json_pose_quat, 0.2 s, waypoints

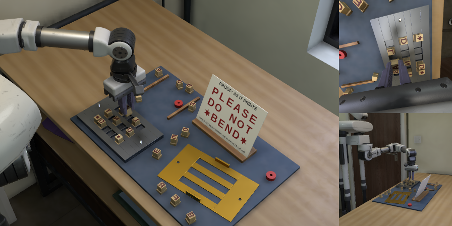R 655 26 74, -1 -1 -100, -98 19 1, 16. Base. Camera -46 -636 1036, 56 41 -72, 59 -81 0
{"arm": {"position": [0.655, 0.026, 0.074], "rotation": [0.005, 0.638, -0.770, 0.000], "gripper": 0.016}, "base": [0.000, 0.000, 0.000]}

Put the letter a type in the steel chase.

{"arm": {"position": [0.665, 0.038, 0.066], "rotation": [0.004, 0.634, -0.773, 0.001], "gripper": 0.000}}
